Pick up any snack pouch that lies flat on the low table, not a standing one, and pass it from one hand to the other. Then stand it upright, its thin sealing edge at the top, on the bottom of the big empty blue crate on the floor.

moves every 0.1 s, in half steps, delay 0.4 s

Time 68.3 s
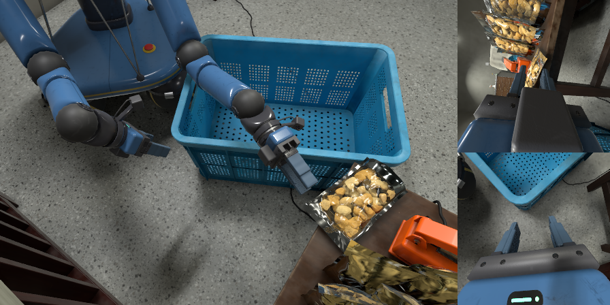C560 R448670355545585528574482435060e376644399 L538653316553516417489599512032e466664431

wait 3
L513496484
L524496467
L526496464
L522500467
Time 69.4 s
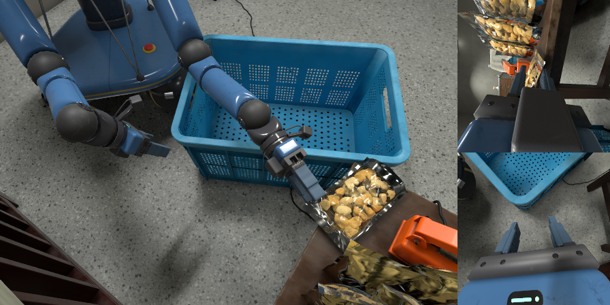C560 R448670355545585528574482435060e376644399 L542654309554516417491599513032e469659426

L509498485
hold
hold
L500500502500500500468
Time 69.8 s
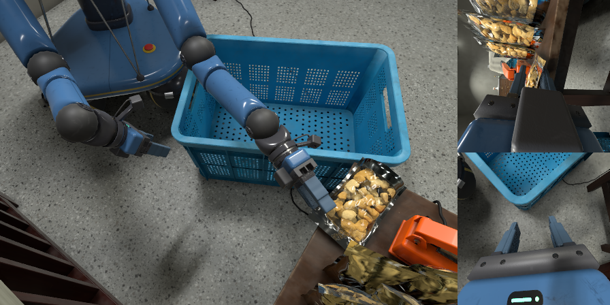C560 R448670355545585528574482435060e376644399 L546654303554516417491599513032e472652420

hold
hold
hold
hold
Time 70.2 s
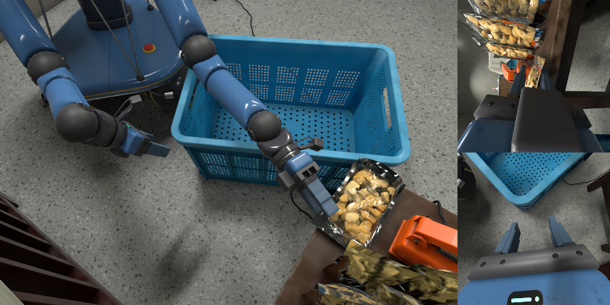C560 R448670355545585528574482435060e376644399 L547654302554516417491599513032e473650419

hold
hold
hold
hold
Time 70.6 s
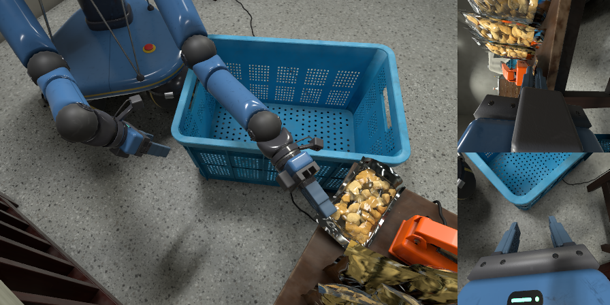C560 R448670355545585528574482435060e376644399 L547654302554516417491599513002e473650419

hold
hold
hold
hold
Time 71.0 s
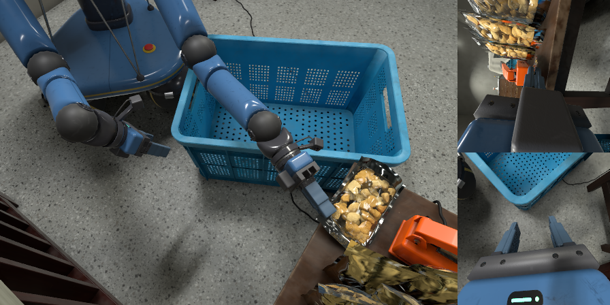C560 R448670355545585528574482435060e376644399 L547654302554516417491599513002e473650419

hold
hold
hold
hold
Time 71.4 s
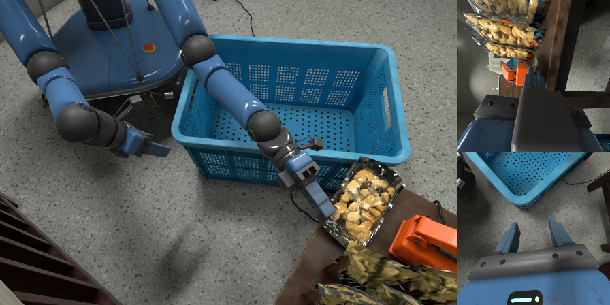C560 R448670355545585528574482435060e376644399 L547654302554516417491599513002e473650419

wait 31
L492500511
L484504524
L479506531
L479504531
L481504529
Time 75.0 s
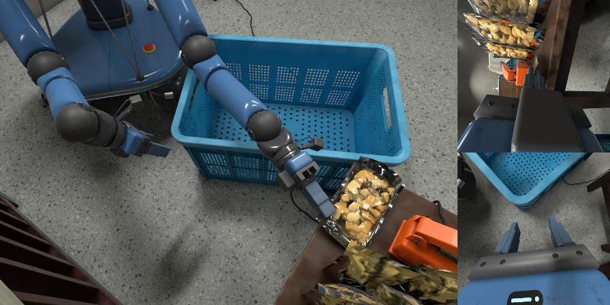C560 R448670355545585528574482435060e376644399 L547654302554516417491599513002e473651419

L484504526
L491502517
L497500506
hold
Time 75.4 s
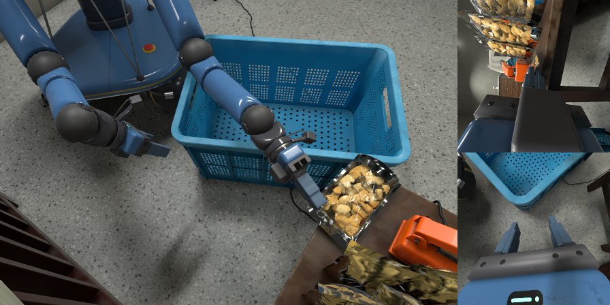C560 R448670355545585528574482435060e376644399 L542655309554516417491599513002e469659426

hold
hold
hold
hold
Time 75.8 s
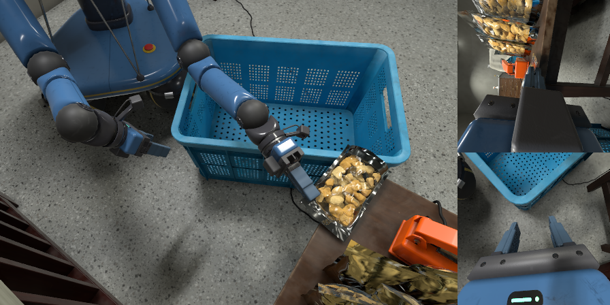C560 R448670355545585528574482435060e376644399 L541656312554516417491599513002e468661427

hold
hold
hold
hold
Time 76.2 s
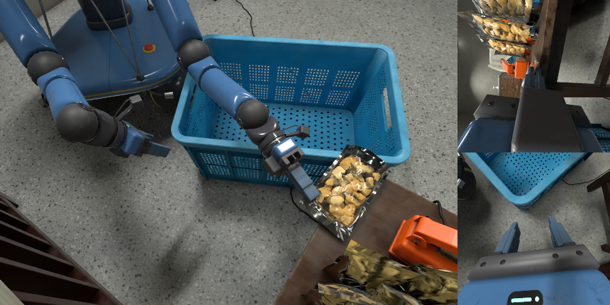C560 R448670355545585528574482435060e376644399 L541656312554516417491599513002e468661427

hold
hold
hold
hold
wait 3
